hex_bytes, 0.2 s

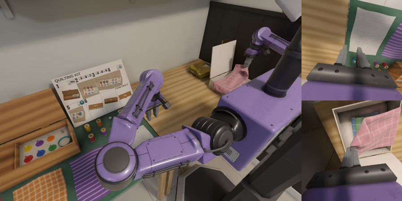R 667 539 952, -6 100 -3, -87 -7 -49, 2. L -4 537 484, 0 100 0, -84 0 -54, 29. Base. Camera 717, -1 67 74, 100 2 0

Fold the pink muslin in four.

7FC7A382D836804801FFF800800800800800800B25800800800
